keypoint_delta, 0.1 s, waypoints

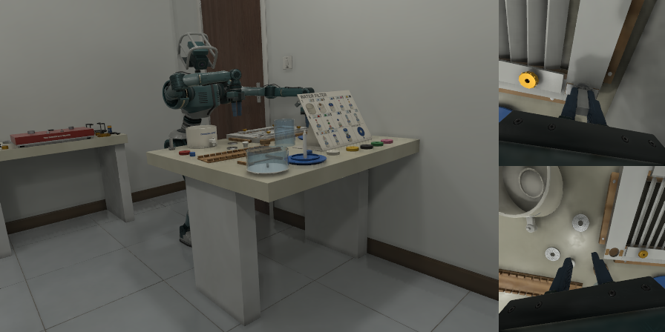R -75 144 1939, 0 100 0, 53 0 85, 36. L 373 267 2264, 1 100 -1, 77 0 64, 17. Base. Camera 1055, -1 22 97, 100 6 0

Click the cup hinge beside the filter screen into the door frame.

R502501500500500499500500499 L501502497486501491513501512 B499500500
